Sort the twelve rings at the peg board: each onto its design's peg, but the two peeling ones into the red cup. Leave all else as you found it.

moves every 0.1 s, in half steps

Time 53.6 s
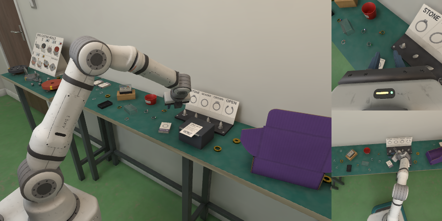C530 R500634500488576564598500519038e444545415

R393510521501506501500
R393512521504506502500
R396514522507504502500
R394514523507504502500
R394514523503504500500
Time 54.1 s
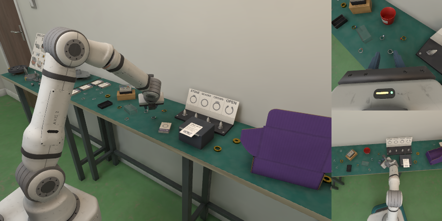C530 R475637506490573567599500515038e429538414

R394516520497504500500
R394518517485504498500
R400522515475504496500
R416524514472504496500
R434528511473504497500
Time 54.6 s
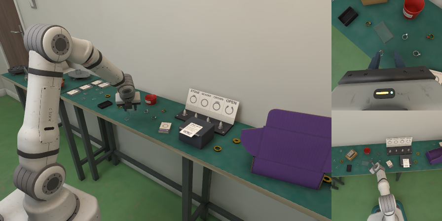C530 R448643512495584554599500510038e417536416

R456532510479502497500
R471534510485502498500
R486528505
R494516503496500501500
R499506501
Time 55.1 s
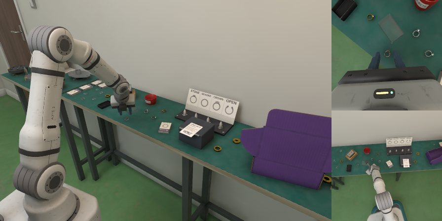C530 R442650514496589545600500509038e416538422

hold
hold
hold
R500506503500500500494
R500514508
R498524510
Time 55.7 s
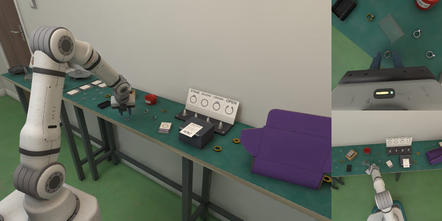C530 R442651515496589545600500509032e416539424

R498528510
R498526504
R500522503
R500516500
R500512500
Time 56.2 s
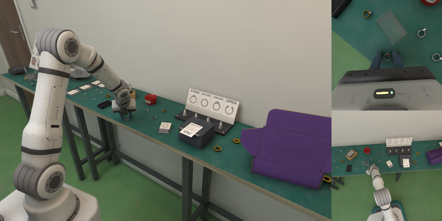C530 R442657516496589545600500509032e418541428

hold
hold
R499508499500500500497
hold
hold
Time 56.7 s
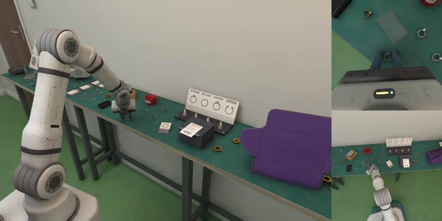C530 R442657516496589546600499509030e418541428

R500508500499500501497
hold
R500508500499500501497
hold
R497508500499500501497
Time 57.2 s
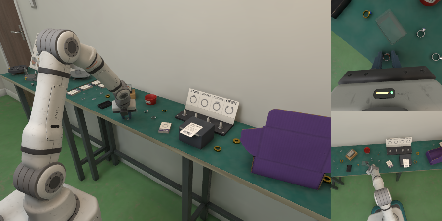C530 R442657516496588546600500509024e418541428

hold
R494508500499500501497
hold
R497508500
R497508500499498501497
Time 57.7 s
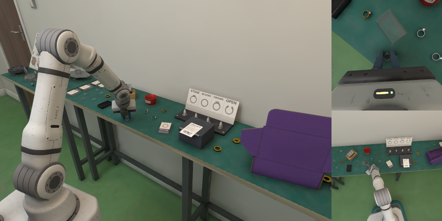C530 R442657516496589546600499509020e418541428

hold
hold
R497500500
R497490500
R500474500
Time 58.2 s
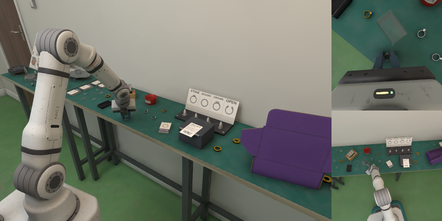C530 R442657516496589546600500510020e417541428

R504458502503500500500
R512446511510498502500
R523442520515494502500
R540446539515490502500
R551458556511486503500
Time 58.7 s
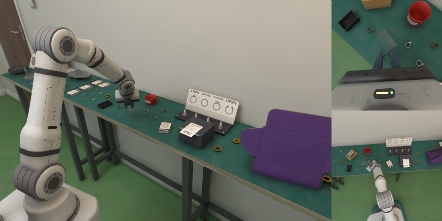C530 R448642522492584554599500515020e418538423

R556470571504482502500
R556474574499482499500
R556476574499482499500
R556478574501482501500
R556482574504482502500
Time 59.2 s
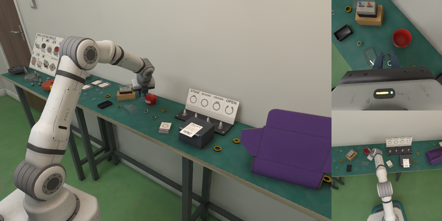C530 R463636541482584552595501531020e429549436

R553484574501482499500
R546492566494486497500
R538500554488488495500
R525516540488492492500
R511526527492496494500
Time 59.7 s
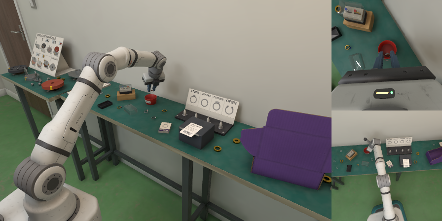C530 R473637555480588543591500542020e438566450

R501524516
R497516508
hold
R499502501500500500500
hold
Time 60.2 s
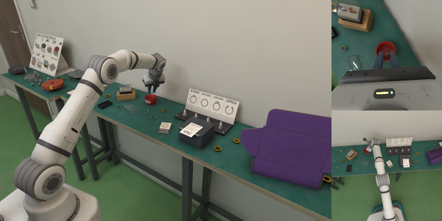C530 R473640556480588542591500542020e439569453

hold
R496506504
R491514511
R488524516
R489528515
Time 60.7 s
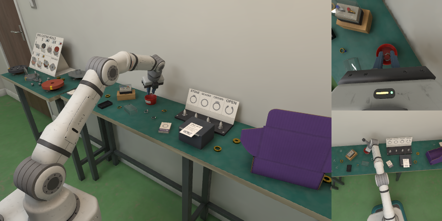C530 R471643559480588542591500542020e439571455

R491532511
R495534507
R497534503
R499534501
R499528499
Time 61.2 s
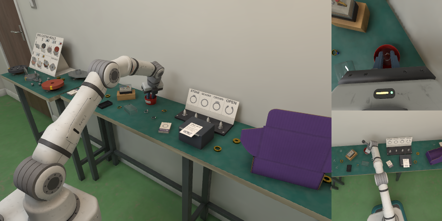C530 R470652560480588542591500542020e439574457

R500518500
R500508500
R500502500
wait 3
R500498500500500500504
hold
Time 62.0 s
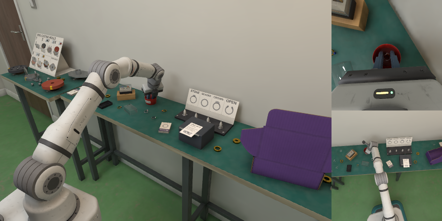C530 R470654560480588542591500542020e439575458

hold
hold
hold
R499488499
R500476497
R502456496
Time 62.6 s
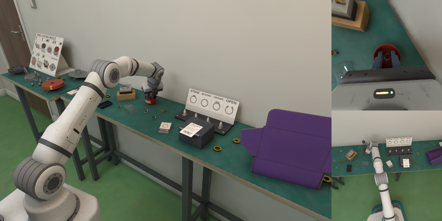C530 R470652560480588542591500542024e439574457

R504446496
R505446493
R503456492
R502472493
hold
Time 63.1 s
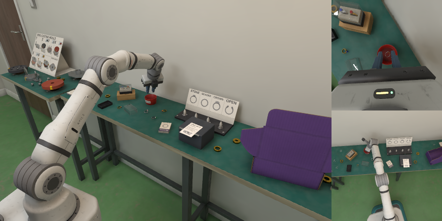C530 R471640558480588543591500542024e438570454

hold
hold
R486492502504500502514
R470484506508500503500
R460480506515498508500
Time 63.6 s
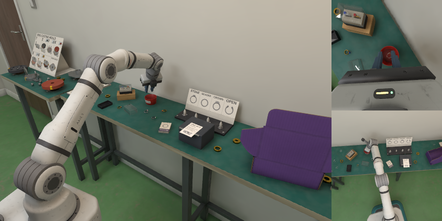C530 R468638559479587545591500542027e437568453

R460482506521498511500
R460482506528498516500
R457480506532496517500
R459482508535496517500
R457484509533496519500
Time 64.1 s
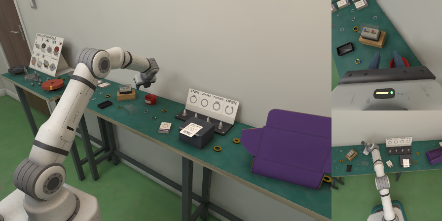C530 R458634561468570564589500545038e434561448

R444482507532496517500
R429478508526494514500
R409478504507492505500
R398482503489490494500
R389478503489488494500
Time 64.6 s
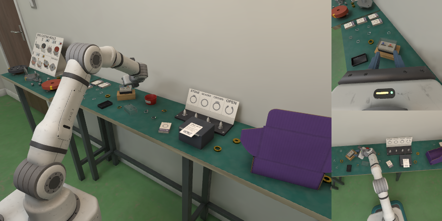C530 R438629563460559570587500550038e427555446

R389478503497486497500
R389480503503486503500
R388480504505488506500
R389480506501488501500
R392484506496488496500
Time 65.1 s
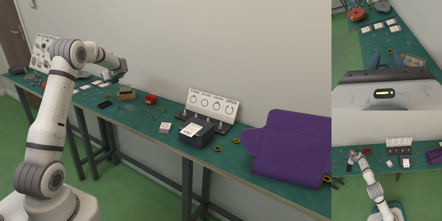C530 R408624565452558565580500560038e415552446

R404494504490488492500
R420506504489490491500
R444520507490494492500
R464526511495496494500
R483524508497498497500
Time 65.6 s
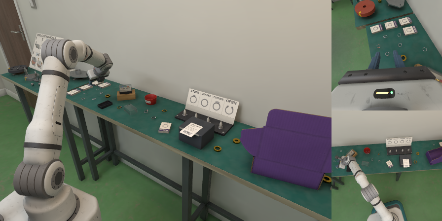C530 R389626568451566557576500565038e407553449

R493516504
hold
R499502501
hold
hold
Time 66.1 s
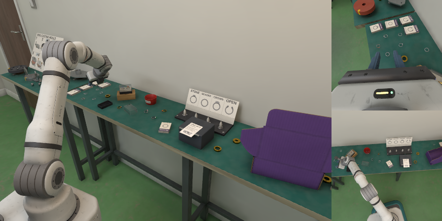C530 R388629568451567556576500566038e406554450

R496508504500500500494
R490516509
R485524513
R482526516
R481532520
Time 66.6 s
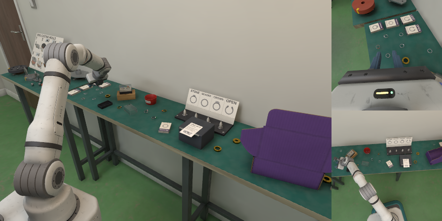C530 R386632570451567556575500566032e405557454

R479540524
R479546522
R479548519
R485550513
R492552510
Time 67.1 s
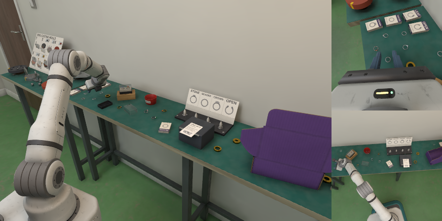C530 R381645577451567556575500566032e403565461

R496548504
R499542501
R500532500
R500526500
R499520499
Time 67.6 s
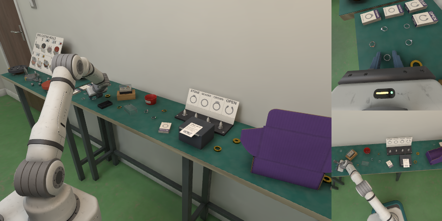C530 R380655577451567556576500565032e403570464

R499514499
hold
hold
R500508500497500500497
R500506500
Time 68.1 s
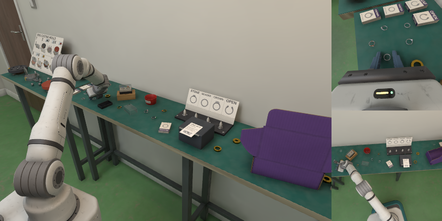C530 R380656577451566557576499565030e403570465

R499504499497500500497
hold
R497504497500500500497
hold
R497504497497500500497
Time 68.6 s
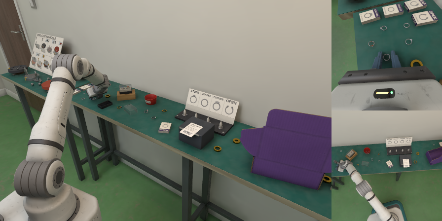C530 R381656578452566557576499565024e403570465

hold
R499504499497498500497
hold
R499504499500500500497
hold
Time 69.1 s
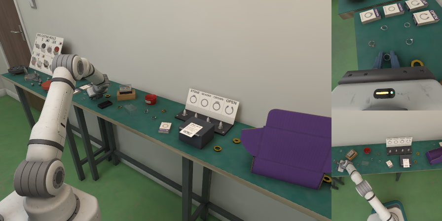C530 R380656577451567557576500565020e403570465

hold
R500488500
R501470499
R513446496501506501500
R532440490503512503500
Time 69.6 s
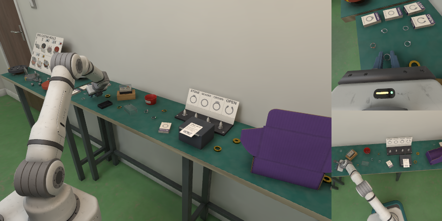C530 R381651577452566557577500564020e404567462

R556446482504522504500
R578458473504532504500
R585468469503536503500
R587478468501538501500
R582484469499538499500
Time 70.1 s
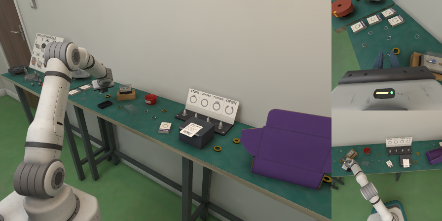C530 R400640570468563571591501541020e408555451

R581486467497538497500
R577486469497538497500
R577488469497538497500
R575488467497538500500
R577488466497538500500
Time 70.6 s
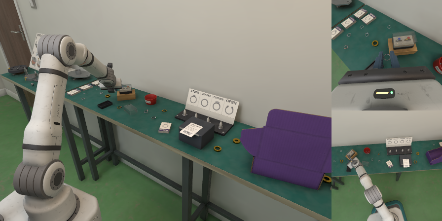C530 R421637561494565576600500508020e409547441

R577490466499538499500
R577492466499538499500
R575496464500536500500
R576498461500536500500
R578498462501536499500
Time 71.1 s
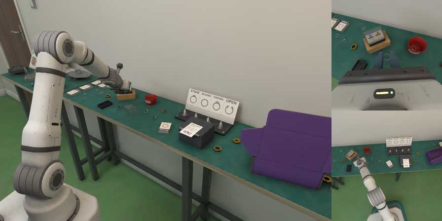C530 R441635551519565573597501474020e411543434

R579498459503538497500
R580498457503538497500
R583498455503538497500
R586500455503538497500
R586502455503538497500
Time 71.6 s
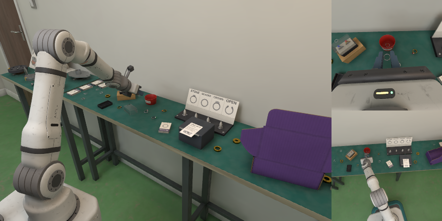C530 R462634539544563564582500443020e413542431

R587500454504538496500
R588500451503538494500
R589502449502538496500
R592502450503538497500
R593502448503538497500
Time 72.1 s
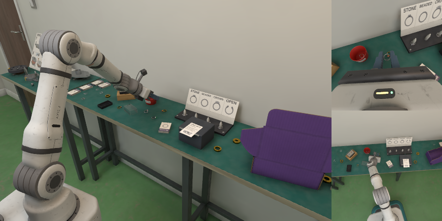C530 R485635525565560547558500419020e418542431

R592504447500538497500
R592506447500538497500
R593506448500538497500
R593506448500536497500
R592510452500534497500
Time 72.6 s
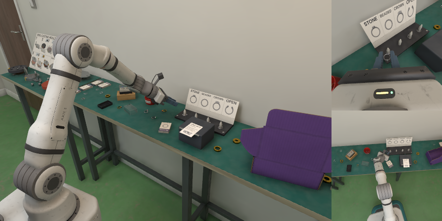C530 R509636511578558523528500404020e427546433

R581514462500528497500
R568518474500522497500
R549520486499512499500
R534520493500506500500
R520512498
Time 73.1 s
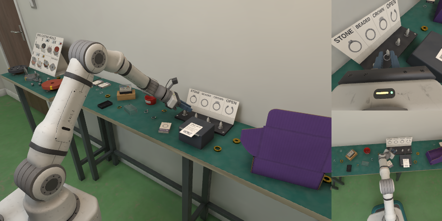C530 R525641504581557509511500401020e435552437

R508506500
hold
hold
R510498499
R520498501
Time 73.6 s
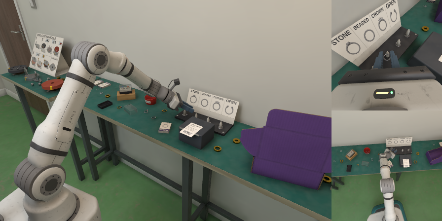C530 R527642504581557509511500401020e436553438

R528500501
R528504501
R523510501
R514520501
R507526502
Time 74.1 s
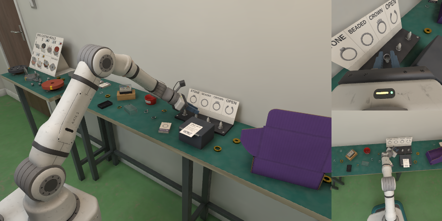C530 R533644504581557509511500401020e440556439

R503530500
R500530500
R499528499
R500524500
R500518500
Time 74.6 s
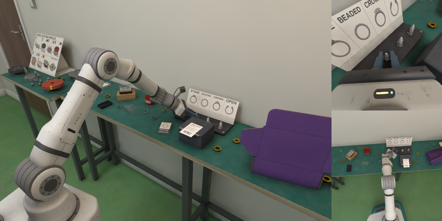C530 R534651504581557509511500401020e442560442

R500508500
hold
hold
R499500499500500500518
hold
hold
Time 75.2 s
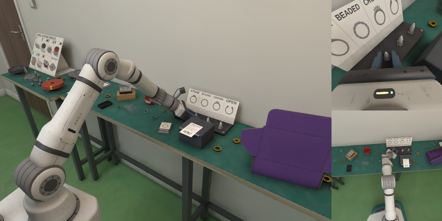C530 R534653504582557509511500401031e442560442

hold
hold
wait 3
R494488500
R489474499
R479456500500498500500
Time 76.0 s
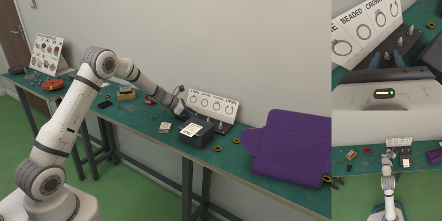C530 R532649504582557509511500401038e441559441

R470448503500494500500
R453442513501486499500
R434442522500476500500
R422450530500468500500
R415462534500464503500
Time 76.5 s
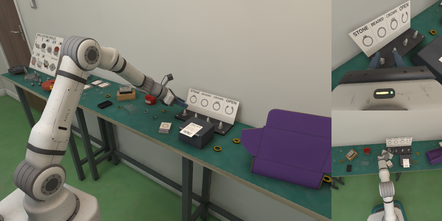C530 R516635510578557525530500405038e431548433

R412476539498462504500
R409482542497462506500
R407490543497464506500
R406492545497464506500
R407496546497464506500
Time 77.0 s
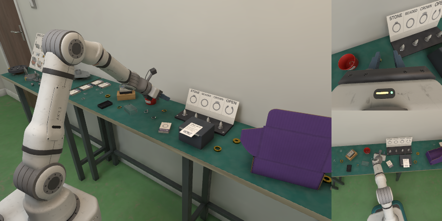C530 R492632522563561548560500420038e422542428

R408496545497462506500
R407498543496462504500
R409498542497462503500
R409498542497462503500
R410500541497462503500
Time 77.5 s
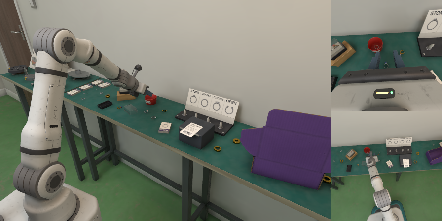C530 R468631534542564564583499445038e416540427

R410500541499464501500
R409500539499462501500
R410502538500462503500
R412502537500462503500
R412502537500462500500
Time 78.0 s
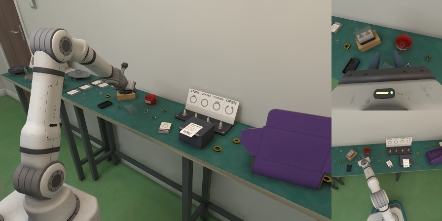C530 R445632545518566573597500476038e412540429

R410502535503462500500
R410504535503462500500
R410504535503462500500
R410508535503464500500
R409508534504464502500
